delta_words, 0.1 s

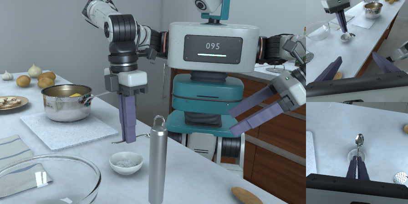R -48 305 672, 8 100 -4, 55 -8 -83, 7. L 213 258 683, -75 64 17, 21 0 98, 114. Camera 1294, 1 30 95, 100 -4 0

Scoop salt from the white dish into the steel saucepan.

R left 31 up 3 away 2 tipnear 4 cw 15 tipleft 1 close 6 L left 41 down 14 near 16 ccw 2 tipleft 4
